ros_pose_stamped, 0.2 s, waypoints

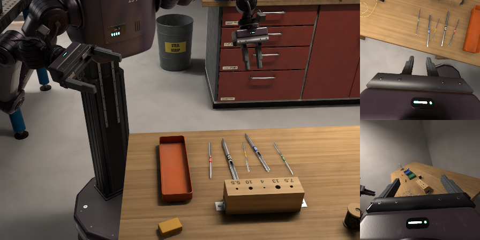R 460 -246 358, 87 49 -7, 46 -85 -25, 110. L 455 298 216, 45 -18 -88, -41 -91 -2, 32. Camera 1222 -595 761, -66 50 -55, 61 79 0
right_pose: {position: {x: 0.4598, y: -0.2458, z: 0.3579}, orientation: {x: -0.727, y: -0.092, z: -0.631, w: 0.255}}
right_gripper: {position: 0.1100}
left_pose: {position: {x: 0.4551, y: 0.2976, z: 0.2156}, orientation: {x: 0.947, y: -0.206, z: 0.244, w: 0.041}}
left_gripper: {position: 0.0322}

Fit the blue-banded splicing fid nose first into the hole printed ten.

right_pose: {position: {x: 0.4580, y: -0.2473, z: 0.3580}, orientation: {x: -0.726, y: -0.092, z: -0.632, w: 0.255}}
left_pose: {position: {x: 0.4776, y: 0.2926, z: 0.2001}, orientation: {x: 0.949, y: -0.213, z: 0.230, w: 0.031}}
